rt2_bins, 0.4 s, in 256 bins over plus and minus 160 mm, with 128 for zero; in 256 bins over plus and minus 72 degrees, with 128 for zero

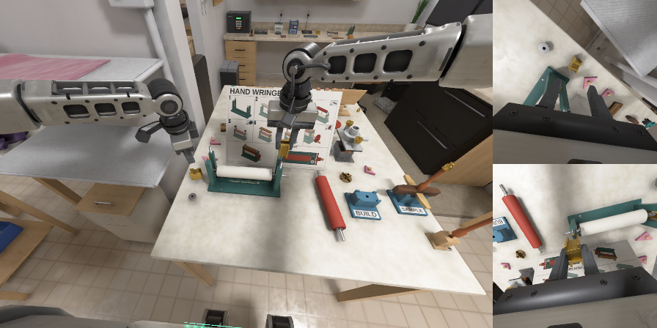R 489 -76 218, 1 0 -100, 2 100 0, 25. L 496 216 160, 19 5 -98, 90 40 20, 50. Base. Head 4 48. Camera 119 6 539, 67 5 -74, 7 -100 0

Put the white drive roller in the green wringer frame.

0 128 128 128 128 128 128 222 129 139 95 131 128 105 139 128 128 128 128 128
